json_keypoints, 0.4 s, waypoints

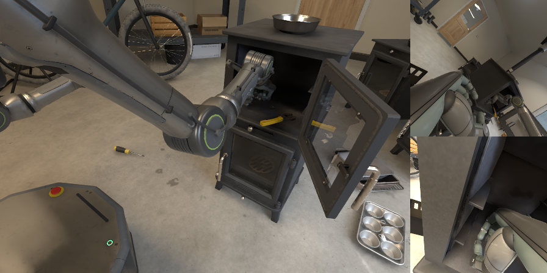R 812 -265 508, 9 21 -97, 100 -2 9, 4, tips 21 39 127, 22 70 130, 8 53 88, -12 48 78, -25 47 70. L 580 72 603, 0 -100 0, -100 0 1, 19, tips 20 -30 128, 20 -82 130, 7 -51 88, -12 -48 78, -26 -47 71. Camera 55 -580 921, 66 46 -59, 59 -81 3
{"right": {"points": [801.1, -290.1, 624.7, 799.7, -265.2, 506.7, 823.8, -265.7, 508.8], "thumb": [21.4, 39.2, 126.9], "index": [21.5, 69.6, 129.8], "middle": [7.6, 52.9, 87.8], "ring": [-11.7, 48.1, 78.3], "little": [-25.1, 47.3, 70.0]}, "left": {"points": [580.4, 192.0, 602.7, 560.8, 72.0, 602.6, 600.1, 72.0, 602.4], "thumb": [20.2, -29.6, 128.1], "index": [20.3, -82.0, 129.5], "middle": [7.5, -51.4, 88.1], "ring": [-11.8, -47.7, 78.5], "little": [-25.7, -46.8, 70.7]}}

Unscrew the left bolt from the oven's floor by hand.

{"right": {"points": [801.1, -290.1, 624.5, 801.5, -265.2, 506.6, 822.0, -265.6, 508.4], "thumb": [20.0, 49.8, 124.3], "index": [23.4, 59.9, 127.0], "middle": [7.5, 52.9, 88.0], "ring": [-11.8, 48.1, 78.5], "little": [-24.7, 47.4, 70.0]}, "left": {"points": [580.4, 192.0, 602.6, 560.6, 72.0, 602.5, 600.2, 72.0, 602.3], "thumb": [20.0, -29.6, 128.0], "index": [19.9, -81.8, 129.3], "middle": [7.5, -51.4, 87.9], "ring": [-11.9, -47.5, 77.7], "little": [-25.5, -46.6, 69.9]}}
